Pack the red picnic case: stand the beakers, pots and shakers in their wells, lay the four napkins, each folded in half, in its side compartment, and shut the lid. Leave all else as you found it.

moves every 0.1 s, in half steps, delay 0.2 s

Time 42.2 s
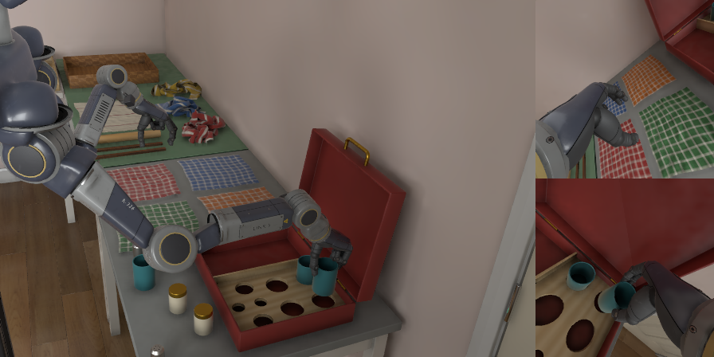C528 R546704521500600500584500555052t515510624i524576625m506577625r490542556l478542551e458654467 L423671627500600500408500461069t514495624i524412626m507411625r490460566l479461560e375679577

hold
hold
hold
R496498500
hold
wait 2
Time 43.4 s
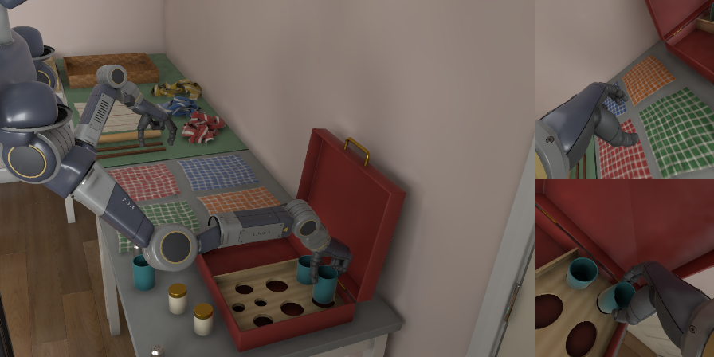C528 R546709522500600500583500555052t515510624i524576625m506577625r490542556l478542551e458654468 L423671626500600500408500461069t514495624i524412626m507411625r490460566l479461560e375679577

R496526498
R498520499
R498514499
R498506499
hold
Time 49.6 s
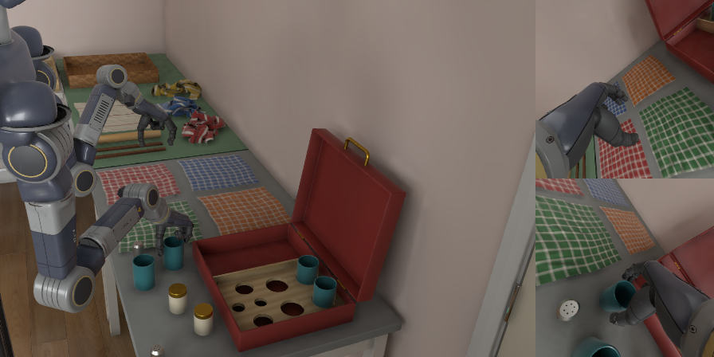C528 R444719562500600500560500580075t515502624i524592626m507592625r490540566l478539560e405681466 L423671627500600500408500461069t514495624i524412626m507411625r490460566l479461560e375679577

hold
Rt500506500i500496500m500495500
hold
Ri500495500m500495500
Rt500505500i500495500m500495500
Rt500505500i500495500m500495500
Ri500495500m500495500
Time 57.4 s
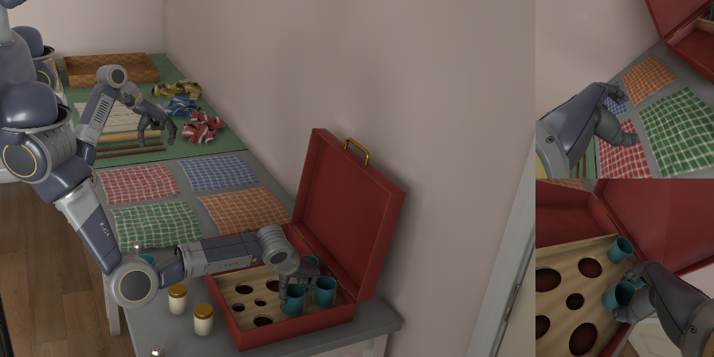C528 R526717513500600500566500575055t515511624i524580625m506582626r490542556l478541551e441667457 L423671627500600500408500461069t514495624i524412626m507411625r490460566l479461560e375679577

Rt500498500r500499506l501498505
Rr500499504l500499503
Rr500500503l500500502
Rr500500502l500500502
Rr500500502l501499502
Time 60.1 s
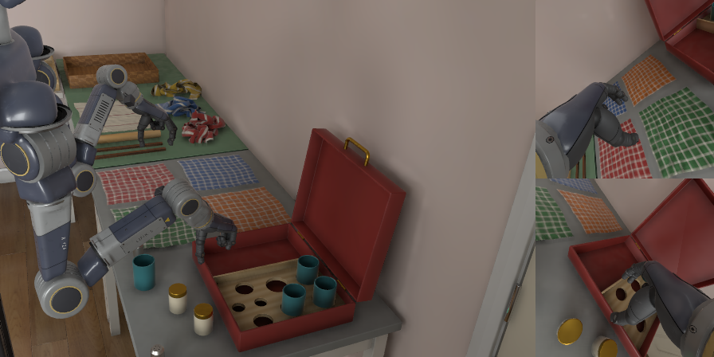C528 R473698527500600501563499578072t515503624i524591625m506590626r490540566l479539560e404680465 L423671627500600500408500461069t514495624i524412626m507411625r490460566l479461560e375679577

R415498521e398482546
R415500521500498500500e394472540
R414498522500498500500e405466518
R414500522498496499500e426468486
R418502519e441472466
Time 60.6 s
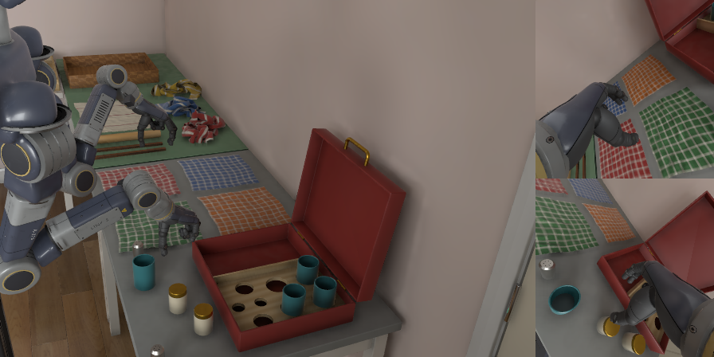C528 R449698534500600501561500579072t515503624i524591625m506590626r490540566l479539560e375677477 L423671627500600500408500461069t514495624i524412626m507411625r490460566l479461560e375679577

R427512514500498500500e446472468
R443528513e449470476
R461544510e461474484
R478560506e477482488
R491562501e489492491
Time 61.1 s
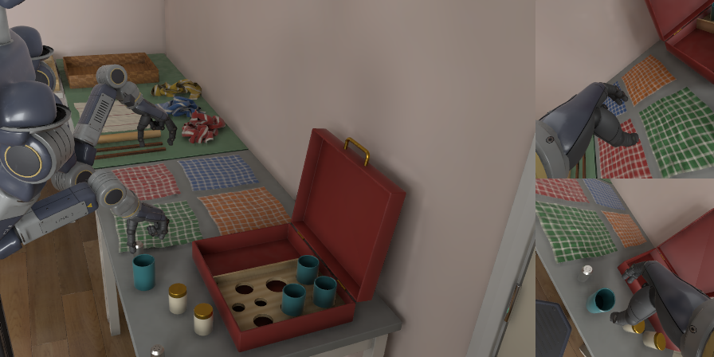C528 R430702539500600500560500580072t515503624i524591625m506590626r490540566l479539560e357668471 L423671627500600500408500461069t514495624i524412626m507411625r490460566l479461560e375679577

R496554498e496496494 L499498497
R499544497e500500496
R499534497e501500498
R499520497e501500498
R499508497
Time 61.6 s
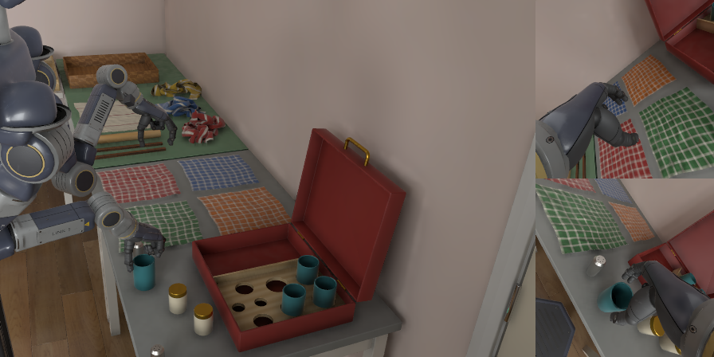C528 R428717539500600500560500580072t515503624i524591625m506590626r490540566l479539560e354665468 L423671627500600500408500461069t514495624i524412626m507411625r490460566l479461560e375679577

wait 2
Rt500504500i500496500m500496500
R498498499t500505500i500495500m500495500
Ri500495500m500495500
Rt500504500i500495500m500495500
Rt500504500i500495500m500495500
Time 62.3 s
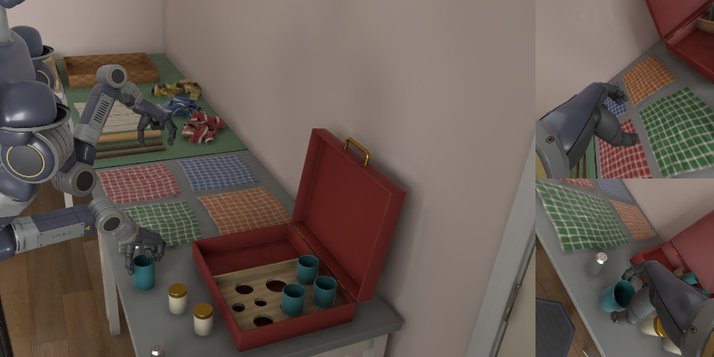C528 R428719539500600500560500580066t515506624i524587625m506587626r490540566l479539560e354665468 L423671627500600500408500461069t514495624i524412626m507411625r490460566l479461560e375679577

Rt500504500i500495500m500495500
Rt500504500i500495500m500495500
Rt500504500i500495500m500495500
Rt500499500i500495500m500500499
Rt500502500i500499500m500498499
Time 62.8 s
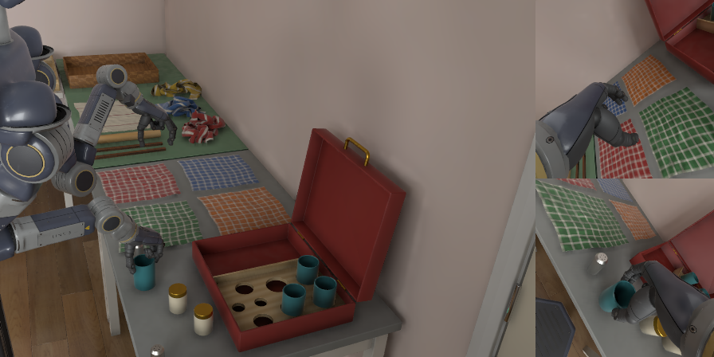C528 R428719539500600500560500580054t515511624i524580625m506580626r490540566l479539560e354665468 L423671627500600500408500461069t514495624i524412626m507411625r490460566l479461560e375679577

Rt500508500i499499500m500497499r500500499l500500499
Rt501513499i499497499m500495499r500500497l501500497
Rt501513499i499495499m500494499
Ri500494500m500493499r500500497l501501497
Ri500494500r500500497l501501497
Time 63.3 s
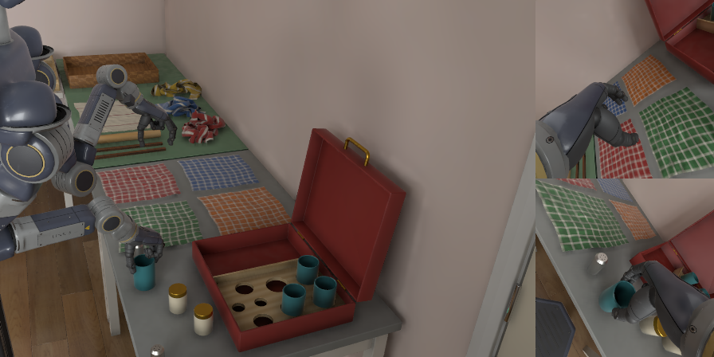C528 R428719539500600500560500580052t515512625i524579625m506579625r490540564l479539558e354665468 L423671627500600500408500461069t514495624i524412626m507411625r490460566l479461560e375679577

Rt500512499
Rr500500497l500500498
hold
Rr500501497l500500498
R499500497
hold
Rr499501499l500501499
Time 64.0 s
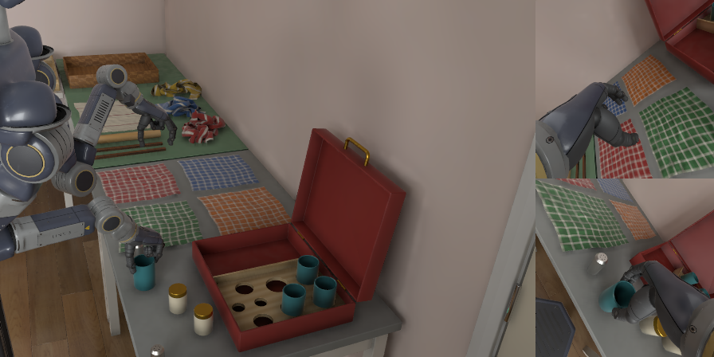C528 R428719539500600500560500580052t515512625i524578626m506579625r490541557l479540552e354665468 L423671627500600500408500461069t514495624i524412626m507411625r490460566l479461560e375679577

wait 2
R499476497r500501499l500501499
R499450497
R500430500
R501418498
R505416498
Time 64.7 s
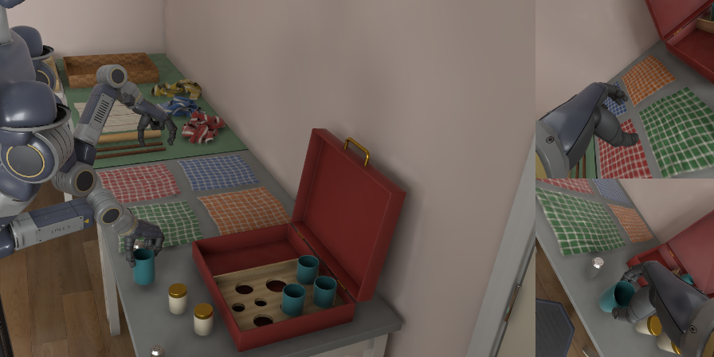C528 R428711539500600500560500580052t515512625i524578626m506579625r490542556l478541551e354665468 L423671627500600500408500461069t514495624i524412626m507411625r490460566l479461560e375679577

R510424498e549534503
R528442496e569544506
R545460495
R565480495502502501500
R578494496
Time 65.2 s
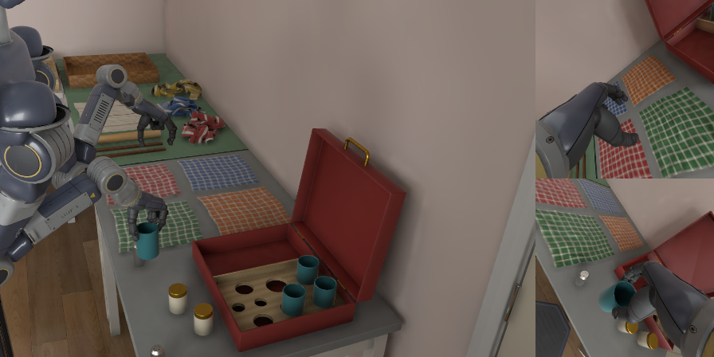C528 R435691539501600500560500580052t515512625i524578626m506579625r490542556l478542551e369674471 L423671627500600500408500461069t514495624i524412626m507411625r490460566l479461560e375679577

R585500495500502500500
R586502493
R586502493500502500500
R586500493502504501500
R586498493
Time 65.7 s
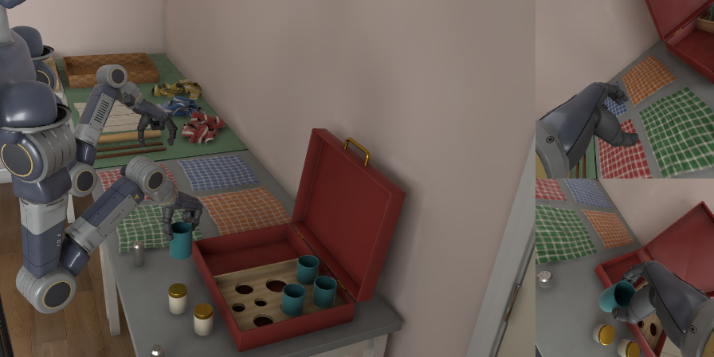C528 R458691538500600500561500579052t515512625i524578626m506579625r490542556l478542551e402681465 L423671627500600500408500461069t514495624i524412626m507411625r490460566l479461560e375679577

R585498495501502498500
R587500495501504498500
R585500495
R585500495501502498500
R585500495501502498500
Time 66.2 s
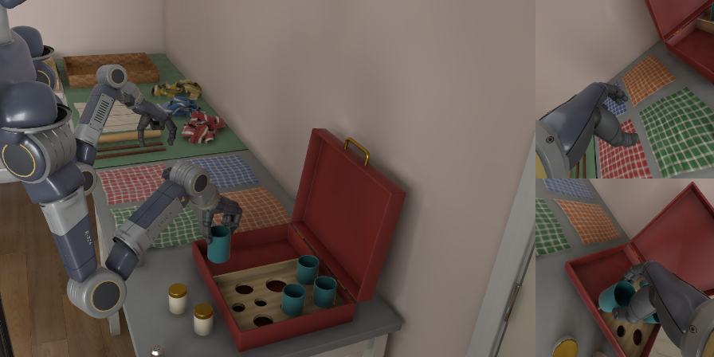C528 R482691536499600500564500577052t515512625i524578626m506579625r490542556l478542551e426675460 L423671627500600500408500461069t514495624i524412626m507411625r490460566l479461560e375679577

R586500493e561468495
R585500495501504498500e560466497
R583502494
R579506494500502500500
R561520495
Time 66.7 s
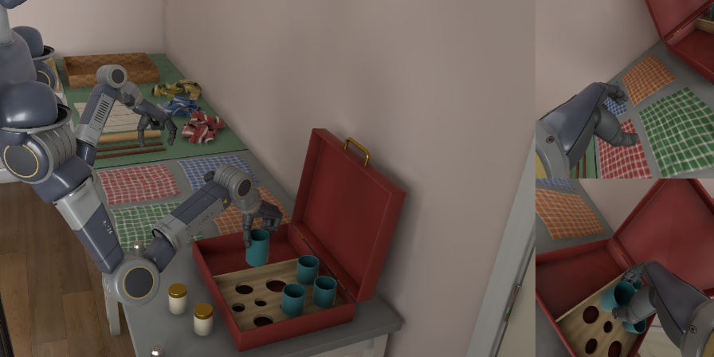C528 R505692535500600500566500576052t515512625i524578626m506579625r490542556l478542551e440668459 L423671627500600500408500461069t514495624i524412626m507411625r490460566l479461560e375679577

R538536499501502498500
R516544498
R501544498
R496538498
R496528498
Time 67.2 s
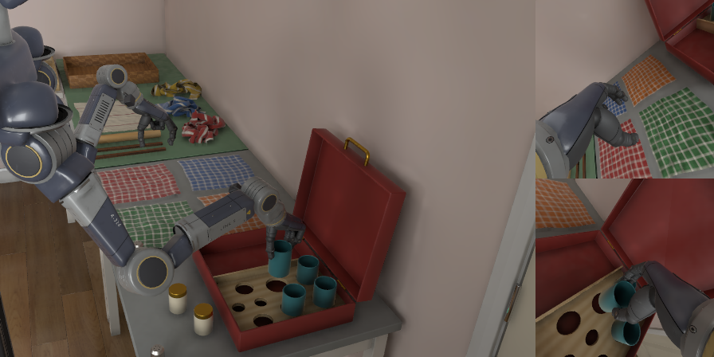C528 R517701535500600500566500575052t515512625i524578626m506579625r490542556l478542551e446664461 L423671627500600500408500461069t514495624i524412626m507411625r490460566l479461560e375679577

R498514499
hold
hold
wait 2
R498508499
R497520501
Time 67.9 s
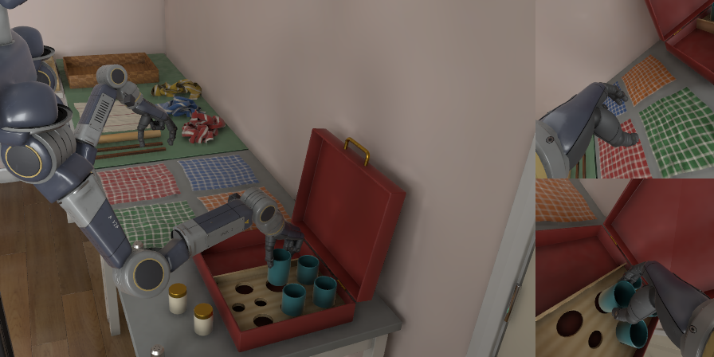C528 R517706535500600500566500575052t515512625i524578626m506579625r490542556l478542551e444666462 L423671627500600500408500461069t514495624i524412626m507411625r490460566l479461560e375679577

R497528501
R498528499
R498526499
R498524499
R498520499
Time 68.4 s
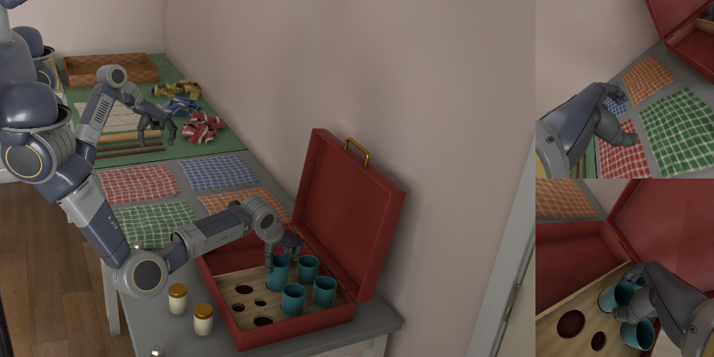C528 R517712535500600500566500575052t515512625i524578626m506579625r490542556l478542551e443667463 L423671627500600500408500461069t514495624i524412626m507411625r490460566l479461560e375679577

R498514499
R498506499
hold
hold
Rt500506500i500497500m500496500
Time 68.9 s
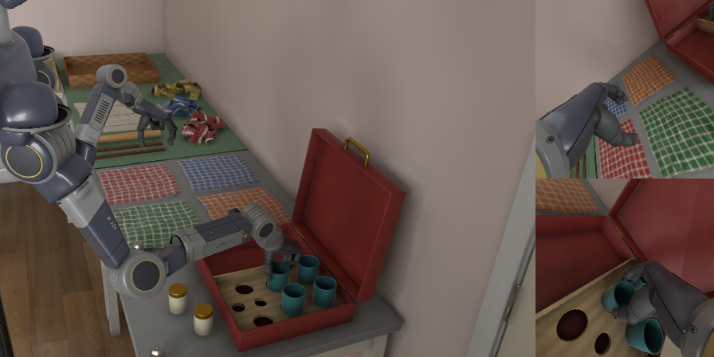C528 R517717535500600500566500575052t515512625i524578626m506579625r490542556l478542551e442668463 L423671627500600500408500461069t514495624i524412626m507411625r490460566l479461560e375679577

Rt500499500i500499500m500499500
Rt500499500i500502500m500502500
Rt500498500i500503500m500503500
Rt500497500i500504500m500504500
R498500499t500494500i500508500m500507500r500499502l500499501
Rt500496500r500497503l501497503
Rt500498500r500499506l501498505
Rr500500504
Rr500500503l500500502
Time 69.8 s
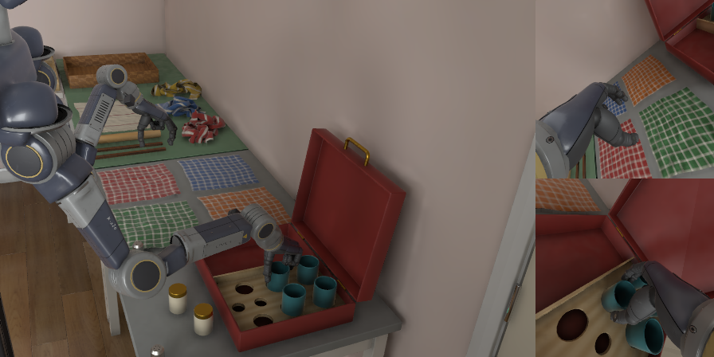C528 R517717535500600500566500575067t515505625i524587626m506587626r490540559l478539553e442668463 L423671627500600500408500461069t514495624i524412626m507411625r490460566l479461560e375679577

Rt500501500r500500502l500500503
Rr500500502
Rr500500502l500500503
Rr500500502
Rr500500502e493504510
Re487510521
Rl501500500e485512524
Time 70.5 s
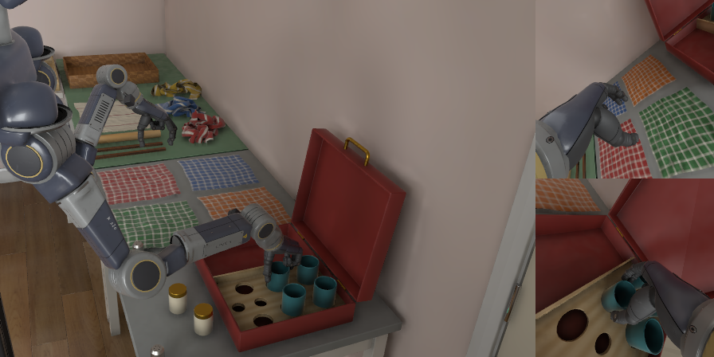C528 R517717535500600500566500575067t515506625i524588626m506588626r490540565l478539559e442668463 L423671627500600500408500461069t514495624i524412626m507411625r490460566l479461560e375679577

Re485510524
R498490499i499500500m500499500e490506519
R496468498t500505500i499498500m500497500r500500499l500500499
R496444498t500500499i500501500m500499500r500500501l500500501
R495428496t500504500i500498500m500497500r500500499l500500499
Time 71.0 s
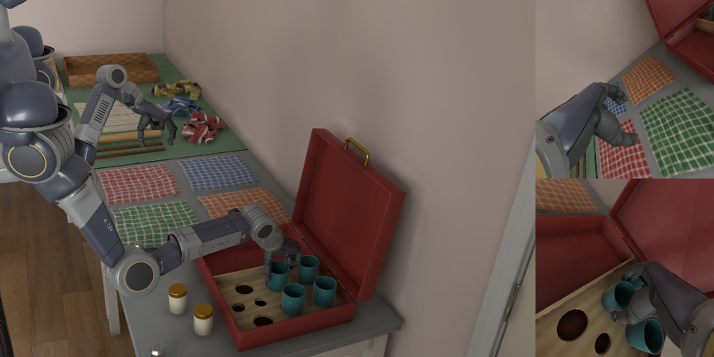C528 R517716535500600500566500575067t515506625i524588626m506588626r490540566l479539559e438670469 L423671627500600500408500461069t514495624i524412626m507411625r490460566l479461560e375679577

R483430493t500498500i500499500m500501500r500500501l500500501
R463446489t500499500i500499500
R443468485
R426486480
R417496476
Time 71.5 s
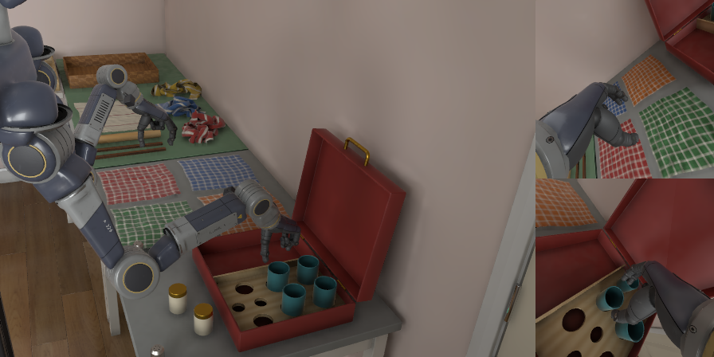C528 R513700534500600500567500575063t515508624i524586626m506586626r490540566l479539560e438671467 L423671627500600500408500461069t514495624i524412626m507411625r490460566l479461560e375679577

R413498474
R413500474
R413502474
R413502474
R413500474
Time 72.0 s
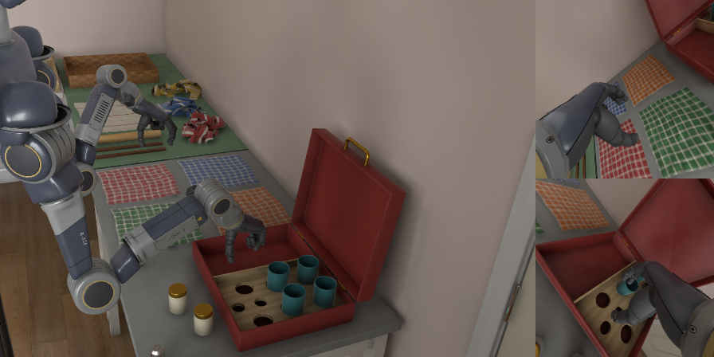C528 R491698527500600501567499575064t515507624i524586626m506587626r490540566l478539560e417679466 L423671627500600500408500461069t514495624i524412626m507411625r490460566l479461560e375679577

R413500474
R415500475
R419506476
R429518478
R444532483e412470523
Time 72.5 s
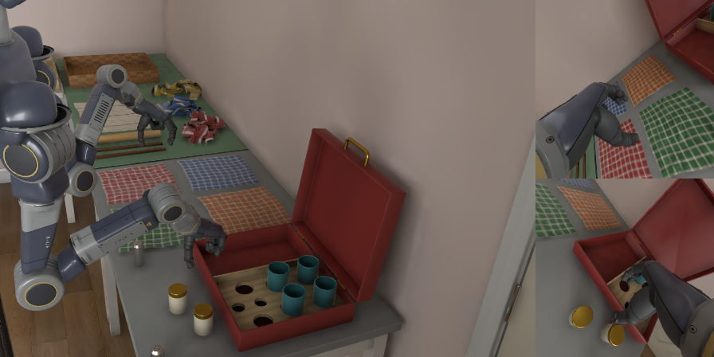C528 R467698520500600501567499575064t515507624i524586626m506587626r490540566l478539560e388680470 L423671627500600500408500461069t514495624i524412626m507411625r490460566l479461560e375679577

R465554490e433472519
R483568495e459480504
R493570497e481490488
R497564497e493496486
R499552497
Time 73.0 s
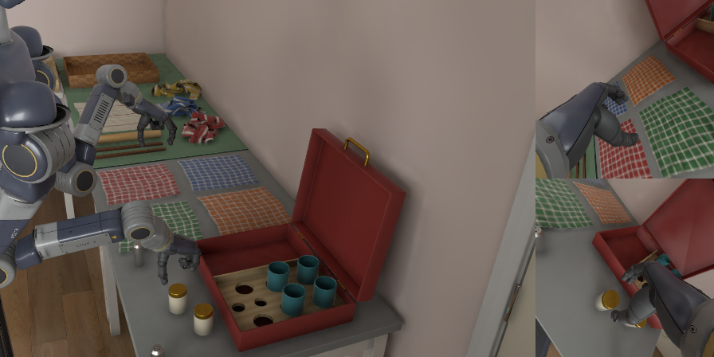C528 R454710517500600500566500575064t515507624i524586626m506587626r490540566l478539560e366673475 L422671627500600500408500461069t514495624i524412626m507411625r490460566l479461560e375679577

R498536499
R498516499
hold
hold
Rt500505500i500496500m500495500
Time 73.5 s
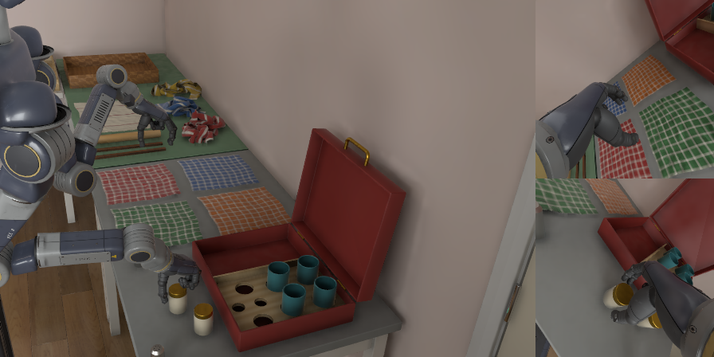C528 R454722516500600500566500575064t515507624i524586626m506587626r490540566l478539560e365672473 L423671627500600500408500461069t514495624i524412626m507411625r490460566l479461560e375679577

hold
Rt500505500i500496500m500495500
Rt500505500i500496500m500495500
Ri500496500m500495500
Rt500504500i500495500m500494500
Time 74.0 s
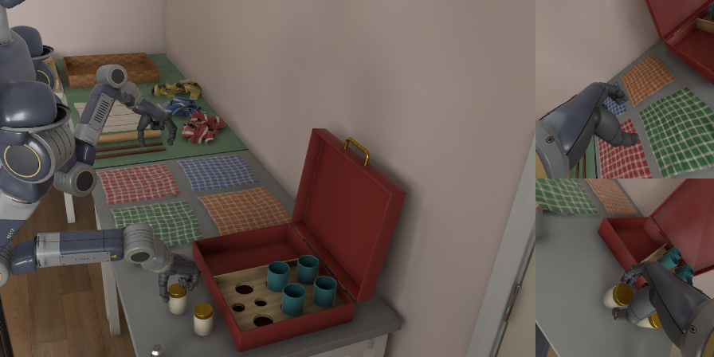C528 R454722516500600500566500575055t515512624i524582626m506581626r490540566l478539560e365672473 L423671627500600500408500461069t514495624i524412626m507411625r490460566l479461560e375679577

Rt500504500i500495500m500494500
Rt500504500i500494500m500494500
Rt500504500i500494500m500499500
Rt500499500i500494499
Rt500504500i500498500m500497499r500500499l500500499
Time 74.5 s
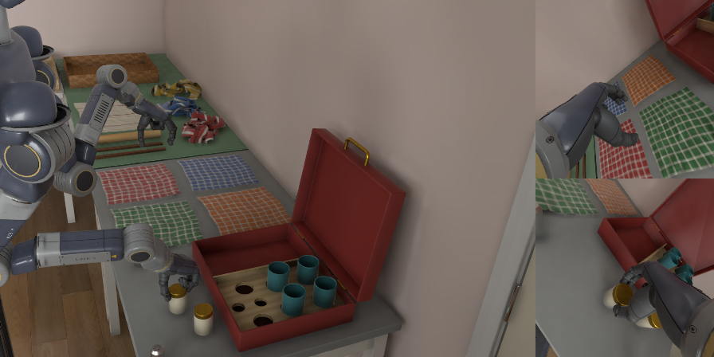C528 R454722516500600500566500575042t515517624i524574626m506574626r490540566l478539560e365672473 L423671627500600500408500461069t514495624i524412626m507411625r490460566l479461560e375679577

Rt501509499i499497499m500495498r500500497l501500498
Rt501514498i499496499m500494498l501500497
Rt501508499i500497499m500496499r500500497
Ri500496499r500500497l501500497
Rr500500497
Rr500500497l501500498
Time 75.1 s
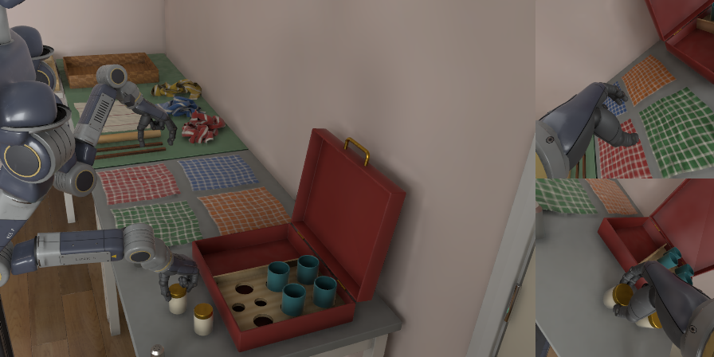C528 R454722516500600500566500575040t515518624i524573625m506573625r490540563l479539557e365672473 L423671627500600500408500461069t514495624i524412626m507411625r490460566l479461560e375679577

Rr500500497l500500498
hold
R499492497r500501498l500501498
R499470497
R500444500
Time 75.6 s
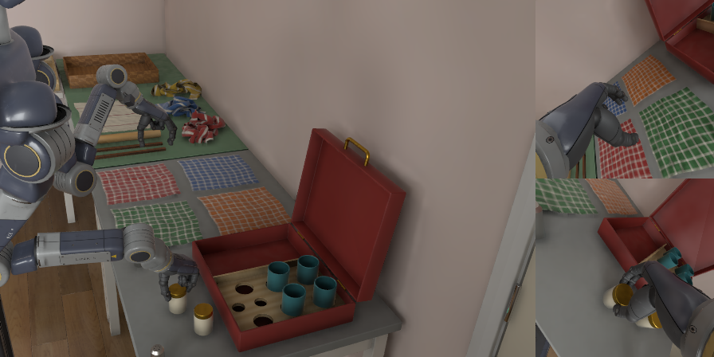C528 R454722516500600500566500575041t515518624i524573625m506573625r491540559l479539554e365672473 L423671627500600500408500461069t514495624i524412626m507411625r490460566l479461560e375679577

R500424500t500508499r499501499l500501499
R501416498t500510499m500495499
R504416502t500511498i499495499r499501499l500501499
R514428504m500494498r500501499l500501499
R531448509t501511498
